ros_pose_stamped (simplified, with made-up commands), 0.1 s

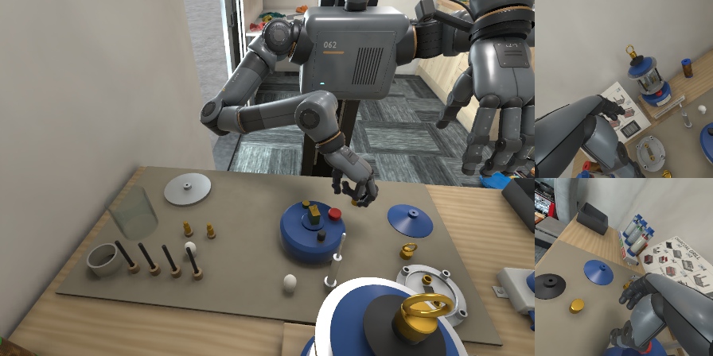R 481 -19 103, 3 2 -100, 52 86 4, 45, tips 17 16 123, 26 77 125, 6 78 125, -13 40 67. L 601 79 339, 0 0 -100, -100 0 0, 96, tips 17 13 122, 29 -106 123, 6 -107 125, -18 -107 121. Base. Camera 952 -176 562, -75 -7 -66, -8 100 -2
right_pose: {position: {x: 0.4807, y: -0.0185, z: 0.1031}, orientation: {x: 0.268, y: 0.963, z: 0.015, w: 0.012}}
right_gripper: {position: 0.0446}
right_thumb: {thumb_x: 0.0167, thumb_y: 0.0164, thumb_z: 0.1235}
right_index: {index_x: 0.0263, index_y: 0.0772, index_z: 0.1248}
right_middle: {middle_x: 0.0056, middle_y: 0.0778, middle_z: 0.1245}
right_ring: {ring_x: -0.0131, ring_y: 0.0403, ring_z: 0.0667}
left_pose: {position: {x: 0.6009, y: 0.0793, z: 0.3395}, orientation: {x: 0.707, y: -0.707, z: 0.000, w: 0.000}}
left_gripper: {position: 0.0960}
left_thumb: {thumb_x: 0.0169, thumb_y: 0.0126, thumb_z: 0.1220}
left_index: {index_x: 0.0291, index_y: -0.1060, index_z: 0.1235}
left_middle: {middle_x: 0.0056, middle_y: -0.1069, middle_z: 0.1246}
left_ring: {ring_x: -0.0180, ring_y: -0.1070, ring_z: 0.1210}
base: {forward: 0.0000, left: 0.0000, turn_left: 0.000}

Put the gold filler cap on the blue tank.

right_pose: {position: {x: 0.4681, y: -0.0087, z: 0.0959}, orientation: {x: 0.192, y: 0.981, z: 0.012, w: 0.011}}
right_gripper: {position: 0.0449}
right_thumb: {thumb_x: 0.0167, thumb_y: 0.0161, thumb_z: 0.1235}
right_index: {index_x: 0.0262, index_y: 0.0773, index_z: 0.1248}
right_middle: {middle_x: 0.0056, middle_y: 0.0779, middle_z: 0.1245}
right_ring: {ring_x: -0.0133, ring_y: 0.0400, ring_z: 0.0661}
left_pose: {position: {x: 0.6011, y: 0.0795, z: 0.3393}, orientation: {x: 0.707, y: -0.707, z: 0.000, w: 0.000}}
